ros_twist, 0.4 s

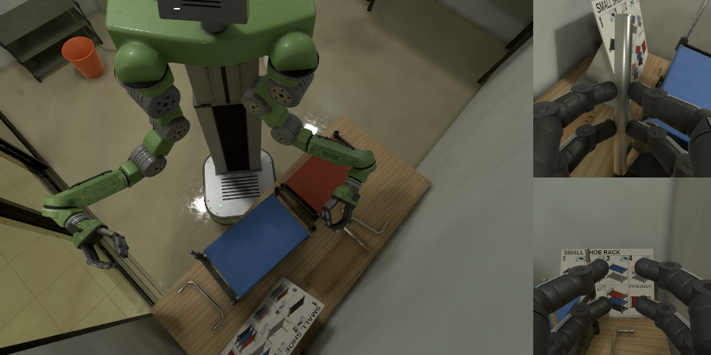R 511 -357 396, 70 71 0, 71 -70 0, 20, tips 18 -18 147, 18 18 147, -18 18 147, -18 -18 147. L 460 324 255, 77 -55 -32, -50 -84 23, 6, tips 19 11 145, 18 -11 145, -18 -11 145, -18 11 145. Base. Camera 639 39 1303, -34 7 -94, 12 99 3

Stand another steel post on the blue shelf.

right_twist: {linear: {x: 0.000, y: 0.000, z: 0.000}, angular: {x: 0.00, y: 0.00, z: 0.00}}
right_gripper: {position: 0.020}
right_thumb: {thumb_x: 0.000, thumb_y: 0.000, thumb_z: 0.000}
right_index: {index_x: 0.000, index_y: 0.000, index_z: 0.000}
right_middle: {middle_x: 0.000, middle_y: 0.000, middle_z: 0.000}
right_ring: {ring_x: 0.000, ring_y: 0.000, ring_z: 0.000}
left_twist: {linear: {x: -0.026, y: -0.063, z: 0.083}, angular: {x: -0.06, y: -0.59, z: -0.40}}
left_gripper: {position: 0.000}
left_thumb: {thumb_x: 0.000, thumb_y: 0.000, thumb_z: 0.000}
left_index: {index_x: 0.000, index_y: 0.000, index_z: 0.000}
left_middle: {middle_x: 0.000, middle_y: 0.000, middle_z: 0.000}
left_ring: {ring_x: 0.000, ring_y: 0.000, ring_z: 0.000}
cmd_vel: {linear: {x: 0.000, y: 0.000}, angular: {z: 0.000}}
